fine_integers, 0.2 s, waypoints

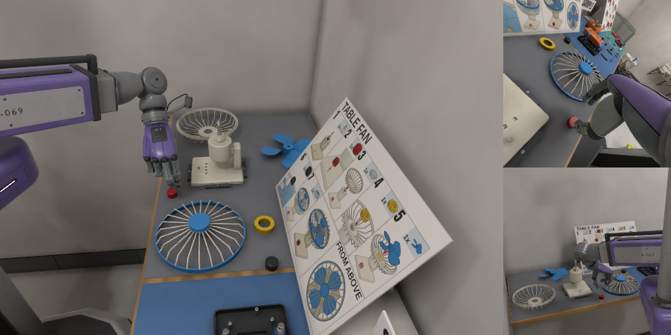R 359 350 70, 1 0 -100, 53 -85 1, 40, tips 15 20 122, 24 75 123, 6 75 123, -8 31 78, -18 32 70. Camera 718 -220 596, -21 77 -61, 96 27 1
35870,35039,7048,30128,8607,207,4039,1487,1976,12202,2358,7511,12274,626,7518,12291,-850,3112,7841,-1823,3210,7033

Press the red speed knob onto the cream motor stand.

34251,35977,6283,30327,8209,3,4078,1549,1985,12188,2355,7516,12273,602,7547,12264,-856,3093,7813,-1770,3234,7063
